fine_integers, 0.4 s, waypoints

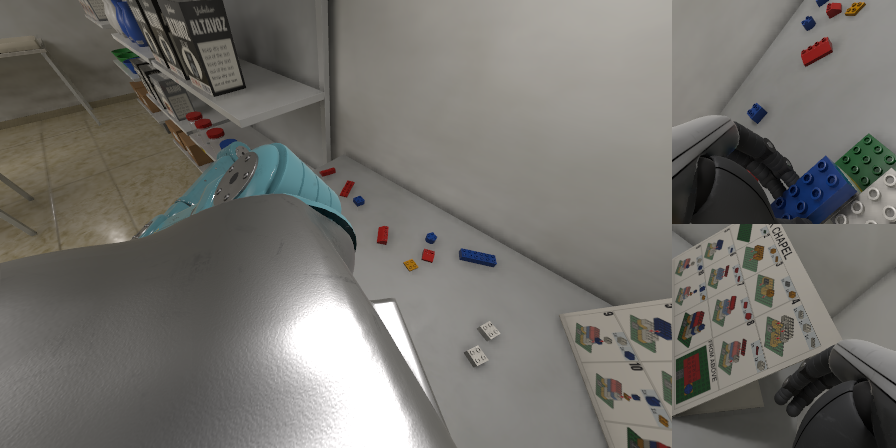R 469 -301 238, 0 0 -100, 96 29 0, 51, tips 15 14 124, 21 80 125, 4 79 125. L 50 617 71, 0 -1 -100, -99 -11 0, 26, tips 15 -27 124, 24 -67 125, 7 -67 125. Base. Head 78 49. Camera 91 76 584, 14 65 -75, 98 -21 0
46941,-30063,23759,18728,25215,1,5061,1470,1378,12447,2090,7971,12532,419,7909,12525,5031,61683,7071,23380,-20862,42,2565,1499,-2673,12392,2366,-6729,12538,678,-6746,12487,0,0,0,13597,8491

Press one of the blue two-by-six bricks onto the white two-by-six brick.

46935,-30038,23819,18727,25213,-2,5113,1458,1299,12404,2087,8016,12543,423,7925,12529,4995,61613,6654,23250,-21027,96,1084,1893,-5964,11093,2164,-4919,11934,577,-5139,11882,-38,42,-6,13593,8491
